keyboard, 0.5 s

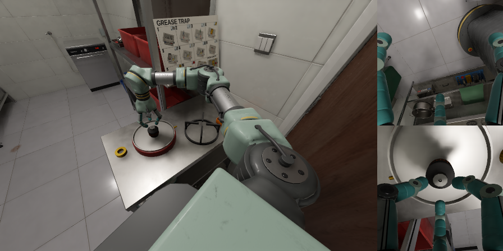R -197 453 482, 0 100 0, -99 0 13, 42, tips 0 -29 147, 25 14 146, -25 14 146. L -502 327 -62, 0 100 0, 69 0 73, 142, tips 0 82 147, 71 -41 147, -71 -41 147. Base. Head -47 45. Camera 598, 0 70 71, 100 0 0

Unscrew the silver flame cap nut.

R> d1 f32 x1 thumb 0 2 0 index -1 -1 -1 middle 1 -1 -1
